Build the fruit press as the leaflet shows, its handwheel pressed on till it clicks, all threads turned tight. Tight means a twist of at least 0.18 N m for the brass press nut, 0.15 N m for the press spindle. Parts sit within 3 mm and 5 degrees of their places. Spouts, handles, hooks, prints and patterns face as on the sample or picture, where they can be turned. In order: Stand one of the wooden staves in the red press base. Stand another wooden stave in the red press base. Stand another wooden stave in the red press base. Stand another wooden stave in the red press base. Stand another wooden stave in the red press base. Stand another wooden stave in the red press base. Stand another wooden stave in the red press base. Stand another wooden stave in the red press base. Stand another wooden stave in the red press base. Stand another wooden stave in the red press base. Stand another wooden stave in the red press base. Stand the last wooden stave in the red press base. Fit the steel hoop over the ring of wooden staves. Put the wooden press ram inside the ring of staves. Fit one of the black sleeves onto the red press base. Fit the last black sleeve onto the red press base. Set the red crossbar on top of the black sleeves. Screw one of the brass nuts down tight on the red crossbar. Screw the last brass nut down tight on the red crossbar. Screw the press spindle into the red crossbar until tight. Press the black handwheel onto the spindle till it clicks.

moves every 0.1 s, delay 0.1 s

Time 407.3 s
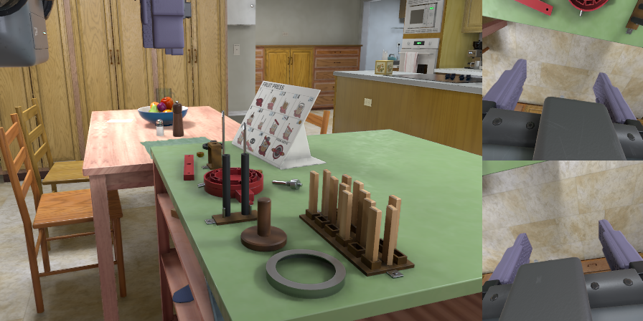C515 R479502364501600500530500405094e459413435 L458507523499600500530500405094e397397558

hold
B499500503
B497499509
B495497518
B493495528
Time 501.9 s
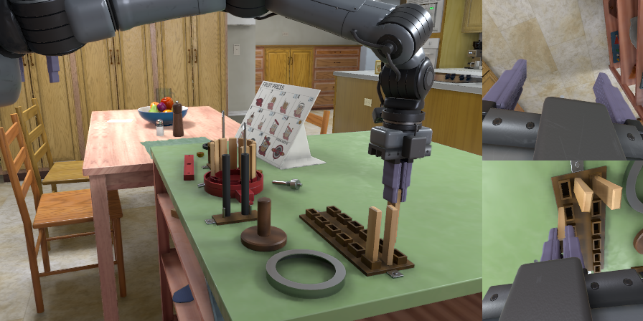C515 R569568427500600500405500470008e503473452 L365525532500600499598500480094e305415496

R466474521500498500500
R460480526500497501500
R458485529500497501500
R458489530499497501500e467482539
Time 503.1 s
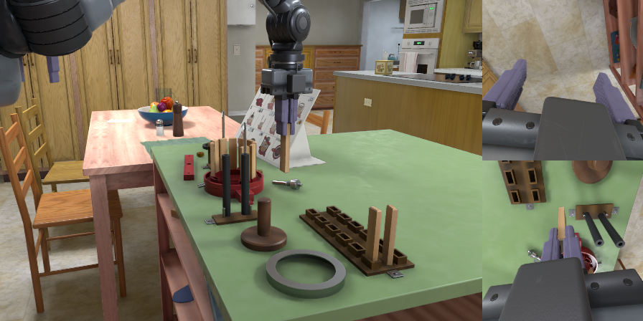C515 R522546465501600500409501458008e459452498 L365525532500600499598500480094e305415496

R466489537500497501500
R467489538500497500500
R467489539500497500500e456486501
R467489540500497501500e458480495
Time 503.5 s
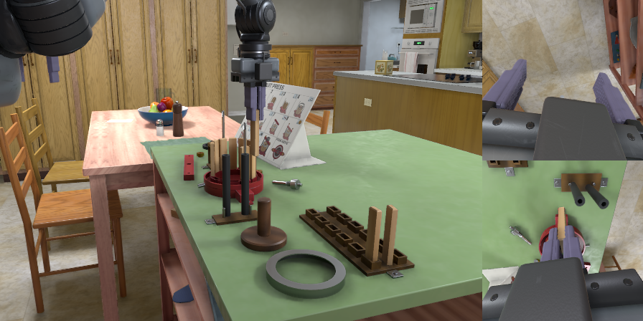C515 R506541481500600500412500453008e439450504 L365525532500600499598500480094e305415496

R469489541500497500500e461486495
R470492542500497500500e464493497
R471495541500497500500e471490493
R475503537500497500500e479494495
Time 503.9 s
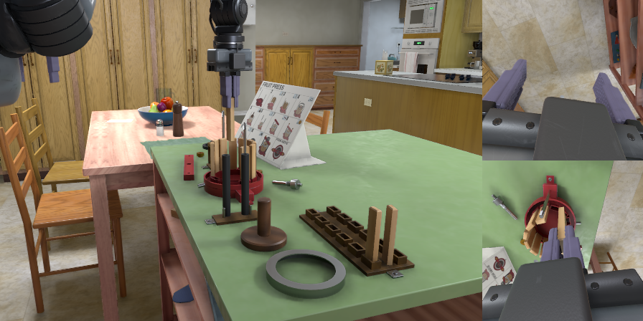C515 R492537499500600500414500449008e421444503 L364525532500600499598500480094e305415496

R480513532501497500500e486505501
R487528519e497515508
R495540508
R499545502
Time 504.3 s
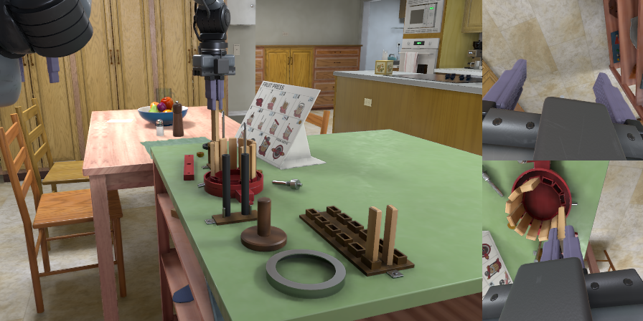C515 R484543513500600500416500446008e415445503 L364525532500600499598500480094e305415496

R500544500
R500533500
R500520500
R500509500
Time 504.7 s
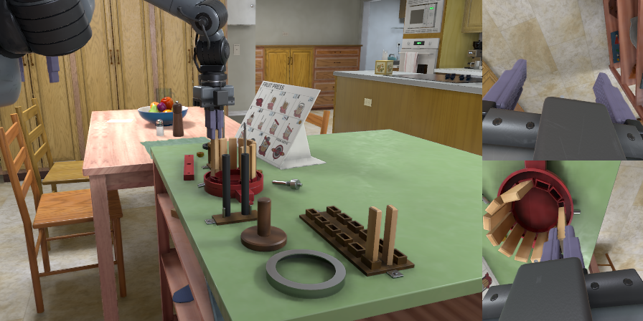C515 R483561513500600500416500446008e418455509 L364525532500600499598500480094e305415496

hold
hold
hold
hold
R501504500
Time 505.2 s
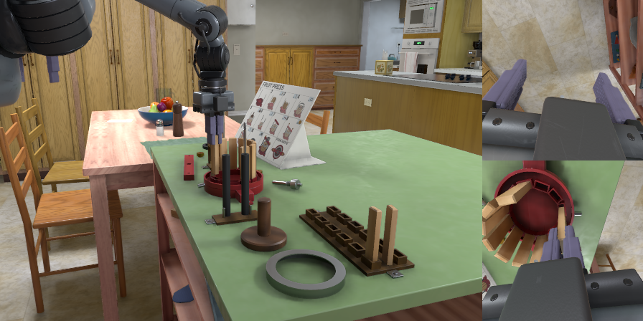C515 R483563513500600500416500446008e418457510 L365525532500600499598500480094e305415496

R501508500
R500511500
R500513500500499500500e505505502
R500512500
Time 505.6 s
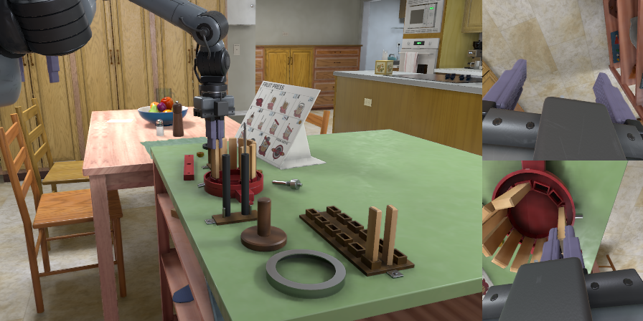C515 R484567513500600500416500446008e419459510 L364525532500600499598500480094e305415496

R500509500
R500505500
hold
hold
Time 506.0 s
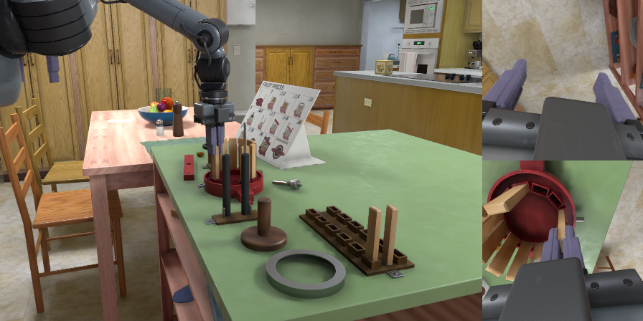C515 R484570513500600500416500446008e421461511 L365525532500600499598500480094e305415496

R500500500500500500510
hold
hold
hold
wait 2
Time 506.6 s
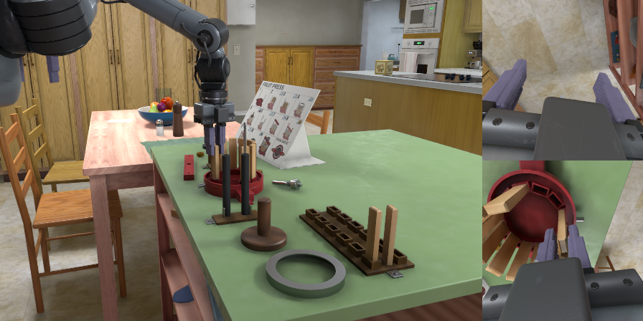C515 R484570513500600500416500446018e421461511 L365525532500600499598500480094e305415496

R500499500
R500493500
R500485500
R501474497
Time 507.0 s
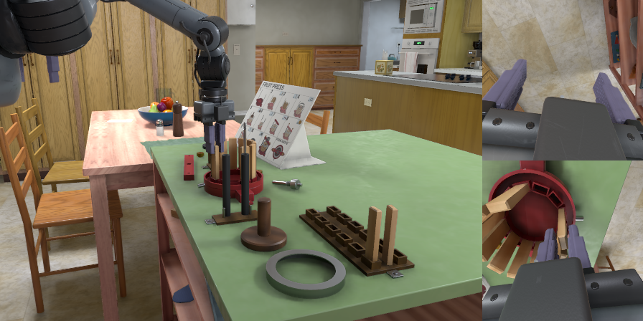C515 R483568513500600500416500445018e420460511 L364525532500600499598500480094e305415496

R503466492500501500500
R509469480
R516478467500502501500
R520488457500503501500e523488495
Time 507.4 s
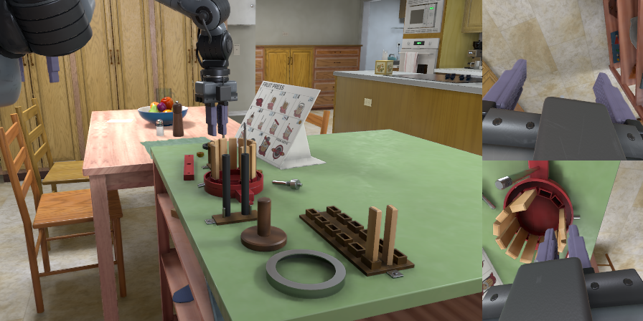C515 R486555507500600500416500446018e419453508 L364525532500600499598500480094e305415496

R523494453499503500500e528492496
R524498453499503500500e532497496
R525501454e536500495
R527501454500502500500
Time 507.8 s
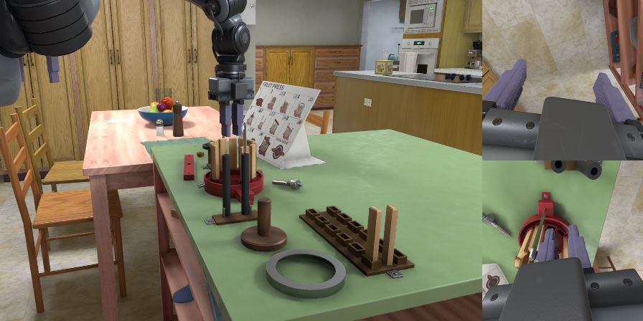C515 R496553487500600500413500450018e431449506 L364525532500600499598500480094e305415496

R528501454500503500500
R528501455500503500500
R529500456500503500500
R531500457500503500500
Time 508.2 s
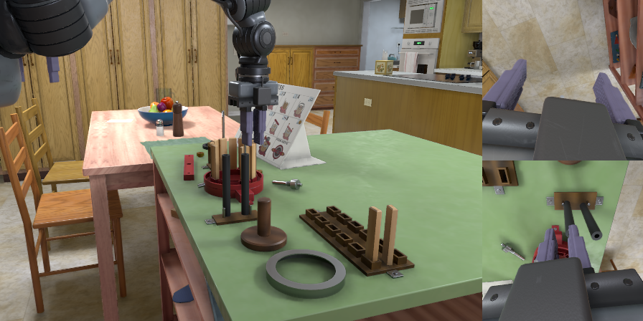C515 R508553467500600500411500454018e449450501 L364525532500600499598500480094e305415496

R532501458499503500500e542502478
R532501458499503499500
R533501459500503499500
R534501459
